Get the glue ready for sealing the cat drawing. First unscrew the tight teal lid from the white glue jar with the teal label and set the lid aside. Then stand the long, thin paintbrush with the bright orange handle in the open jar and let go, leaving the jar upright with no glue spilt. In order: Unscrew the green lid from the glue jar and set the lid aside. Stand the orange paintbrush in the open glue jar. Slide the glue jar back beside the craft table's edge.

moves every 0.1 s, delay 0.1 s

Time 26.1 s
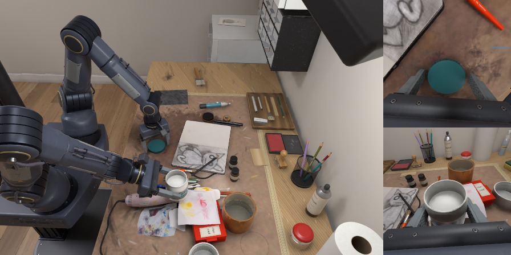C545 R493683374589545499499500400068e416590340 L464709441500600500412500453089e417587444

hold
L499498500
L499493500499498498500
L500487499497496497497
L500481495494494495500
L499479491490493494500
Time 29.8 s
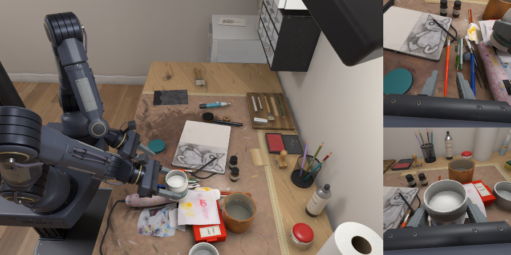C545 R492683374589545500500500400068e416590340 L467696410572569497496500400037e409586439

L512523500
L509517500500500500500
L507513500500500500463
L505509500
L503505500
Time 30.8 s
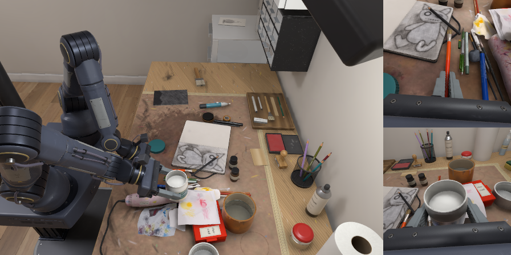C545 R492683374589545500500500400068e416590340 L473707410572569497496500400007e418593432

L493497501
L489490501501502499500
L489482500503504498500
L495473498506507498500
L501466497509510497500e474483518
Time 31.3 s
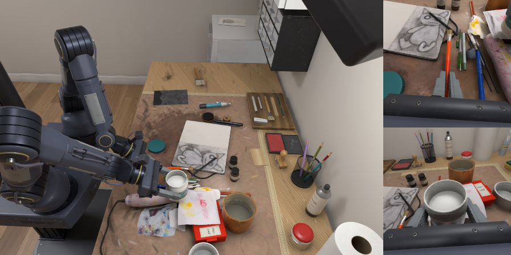C545 R493683374589545500500500400068e416590340 L470700409573568496490505401007e412588437

L505462497511513496500
L507459496512514495500
L509459496512514495500
L509459496512514495500
L508458496512514495500
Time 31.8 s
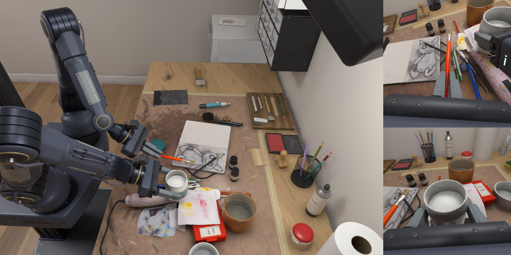C545 R493683374589545500500500400068e416590340 L474679407577563492467527410007e400580451

L508458496512514495500
L508459496512514495500
L508459496512514495500
L507460496512514495500
L507460495512514495500
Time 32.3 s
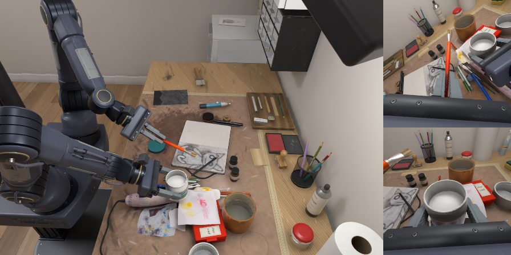C545 R493683374589545500500500400068e416590340 L478657405579559485449549429007e395578467

L507462495512514495500
L507468495512514495500
L506476495512514495500
L505485495511514495500
L505491495511514495500
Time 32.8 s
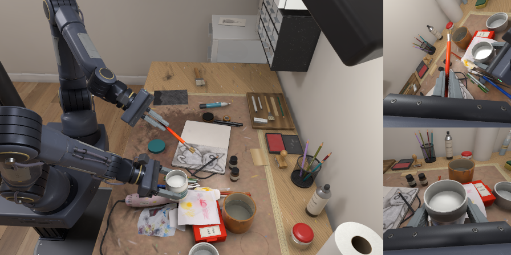C545 R493683374589545500500500400068e416590340 L482642402579557477439567457007e394578474

L504494495511514495500
L504495495512514495500
L504494495512514495500
L504495495512514495500
L504495495512514495500
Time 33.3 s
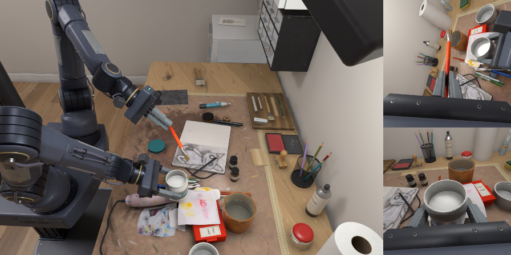C545 R493683374589545500500500400068e416590340 L485640399577556469439579490007e396579475

L504495496511514496500
L504495496511514496500
L504495495512514495500
L504495495512514495500
L503495495511514495500
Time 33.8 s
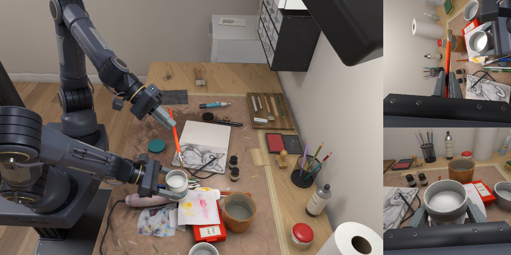C545 R493683374589545500500500400068e416590340 L488637396572557461447582523007e398579477

L503495496512514495500
L504496496512514495500
L504496495512514496500
L504495495512514496500
L504496495512514495500
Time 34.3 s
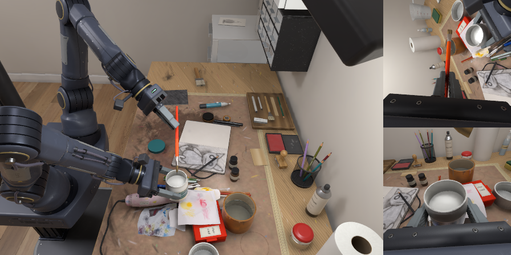C545 R493683374589545500500500400068e416590340 L490635393566561456464577553007e403580478

L504498496511514495500
L504499495511514495500
L504500495512514495500
L505502495512514495500e511503495
L505501495511513495500
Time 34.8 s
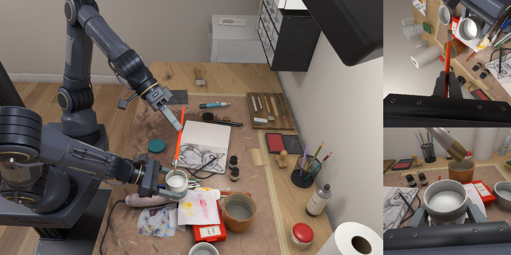C545 R493683374589545500500500400068e416590340 L493635390560565454488565575007e409582477

L505501495512514495500
L505501496511513496500
L504501496510512496500
L502500497507509497500
L501500499505505498500
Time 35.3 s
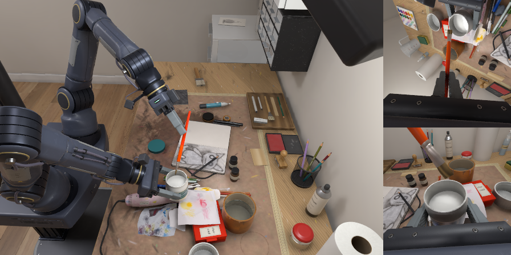C545 R493683374589545500500500400068e416590340 L496636388554570453510549586007e416584476

L500500499
hold
L499499501500501500500
hold
hold
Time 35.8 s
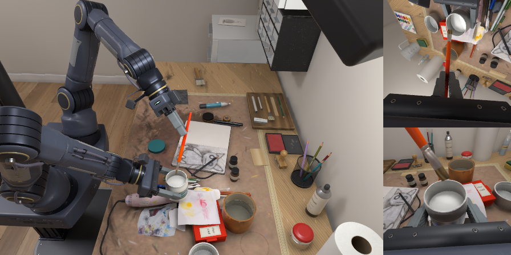C545 R493683374589545500500500400068e416590340 L496636388553571454513547587007e416585476

L499504499
L498510498
L497518497
L496525496
L495529495
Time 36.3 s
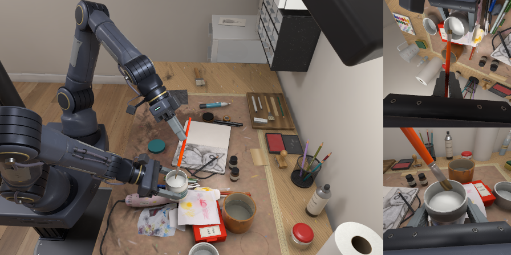C545 R493683374589545500500500400068e416590340 L496644386553571454513547587007e418585474

L495528495
L496525496
L496522497
L497516498e500500490
L498512499e500500491
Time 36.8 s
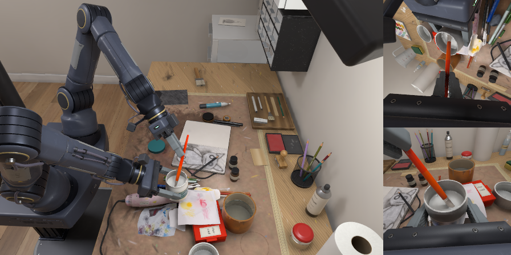C545 R493683374589545500500500400068e416590340 L494657384553571454513547587007e419586469

L498508500
L499505501500500500540
L499502500500500500540
L499500500500500500540
L499499500500500500540
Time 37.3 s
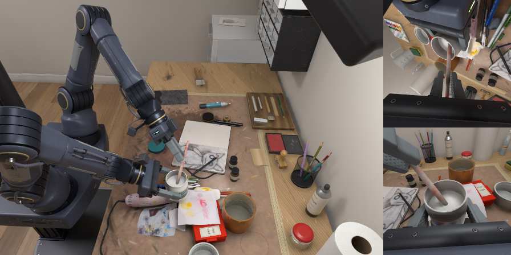C545 R493683374589545500500500400068e416590340 L494660384553571454513547587028e420586468

L499499501500500500527
hold
hold
L499499500
hold
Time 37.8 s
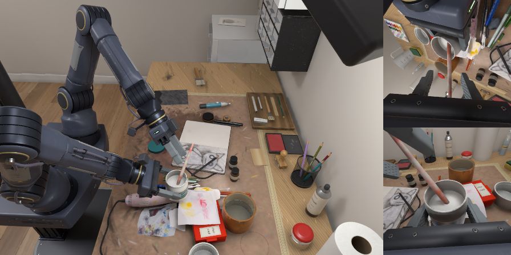C545 R493683374589545500500500400068e416590340 L494660384553571454513547587055e420586468

hold
hold
L496496503
L493491506
L488485510
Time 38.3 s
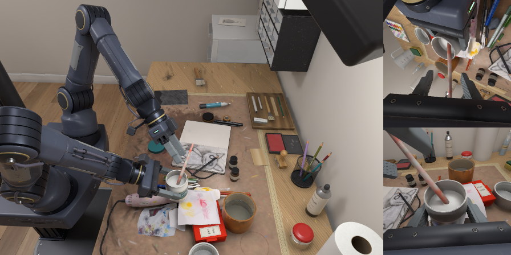C545 R493683374589545500500500400068e416590340 L493658385553571454513547587055e419585469

L484480514500500500504
R502498502500501499500 L481476518
R507498503 L479477521500500500516
R516498505500503500500 L478477526
R524499507500504500500 L477479529500500500516
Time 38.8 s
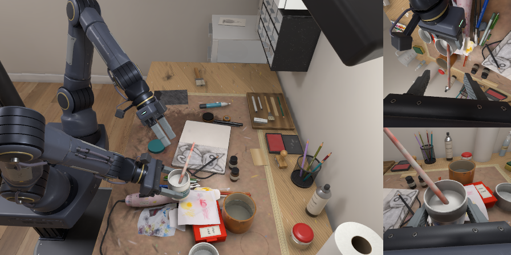C545 R496682375590545498497500400068e418591341 L483647395554571454513547587071e406582482

R532499510500505500500 L477481530
R539498511500506500500e523509520 L478483529500500500505
R542497512500507500500 L484488521
R543497512500507500500 L490492513
R543498511500507499500 L495496506
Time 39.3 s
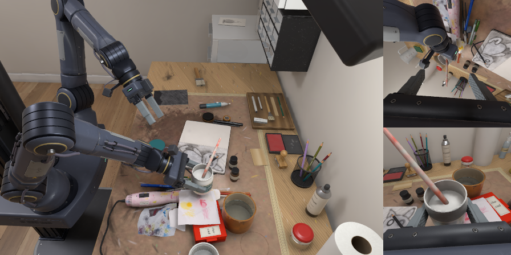C545 R518682381588545487486500401068e431596351 L473639408554570453513548587089e391582492

R542498511500507499500
R543497510500506500500 L499499500
R543497508500506500500
R542498504500507499500
R540499499500506499500
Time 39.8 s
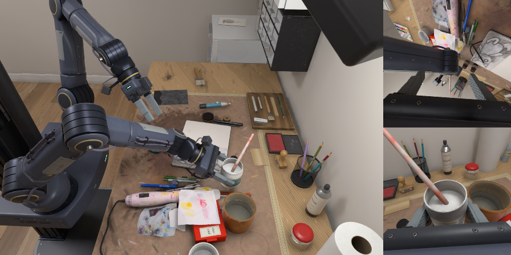C545 R542682386586545476473500404068e443607362 L473639408554571454513548587089e390582492

R540499494500506500500
R540500489500506500500
R539502488500506499500
R536504488500505499500
R532507489500504499500
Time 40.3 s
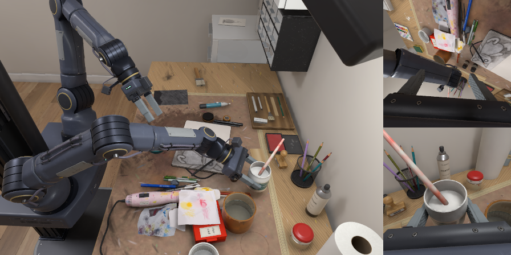C545 R564684381583545467463500407068e454621367 L473639408554570454513548587089e390582492

R528512490500503499500
R521518491
R515522492
R510522494
R506520496
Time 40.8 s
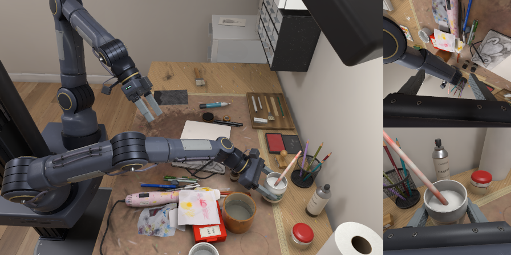C545 R575694377582545465460500408068e460637370 L473639408554571454513548587089e390582492

R503515498
R501512499
R500506499
R499504499500500500521
R499501500
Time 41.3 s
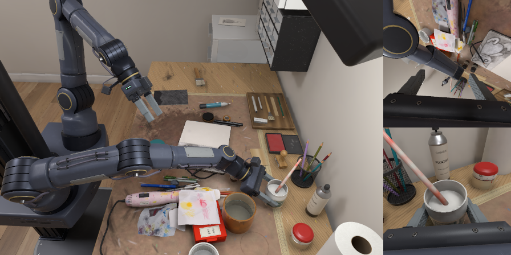C545 R576701376582544465460500408068e461642370 L473639408554571453513548587089e390582492

hold
hold
hold
hold
hold
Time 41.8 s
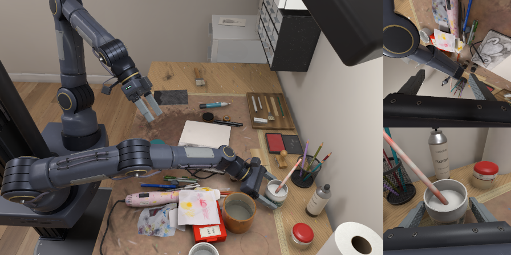C545 R576701377582544465460500408089e461642370 L473639408554571453513548587089e390582492

hold
hold
hold
R499499498
hold
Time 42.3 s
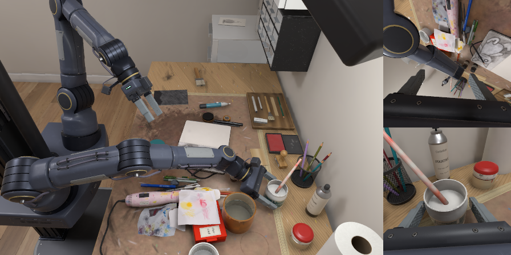C545 R576701376582545465460500408089e461642370 L473639408554571453513548587089e390582492

hold
hold
R496495501
R492490503
R487482505
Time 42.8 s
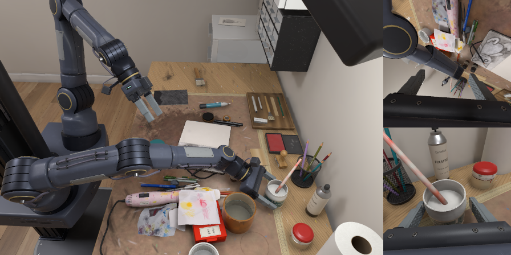C545 R575699377582544464460501408089e461639370 L473639408554571453513548587089e390582492

R482477508
R477471509500500501500e488466501
R474468510e486465500
R470466513501499503500
R466468515502498506500
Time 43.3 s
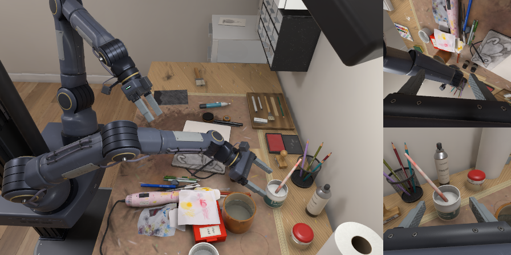C545 R562684382582546465461500408089e453621368 L473639408553571453513548587089e390582492

R464470517503497508500
R464475517504496509500
R471481513503497508500
R481488508502498505500
R491495505
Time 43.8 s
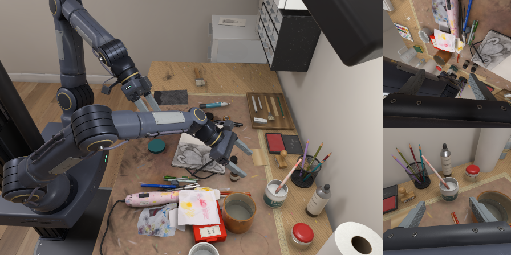C545 R546672390577558472466500406089e443607363 L473639408554570453513548587089e390582492

R497498501
R499499500
hold
hold
hold
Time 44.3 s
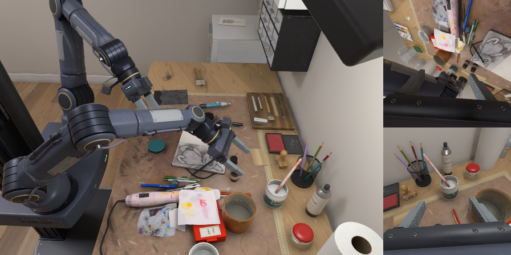C545 R546672390576559473466500406089e443606363 L473639408554571453513548587089e390582492

hold
hold
hold
hold
hold
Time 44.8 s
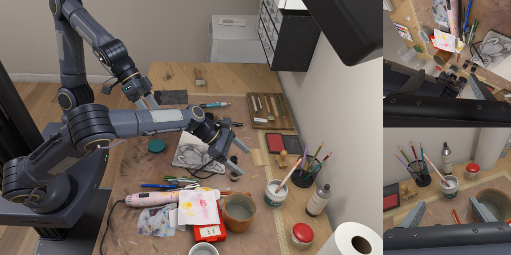C545 R546672390576559473466500406089e443606363 L473639408554571453513548587089e390582492

hold
hold
hold
hold
hold
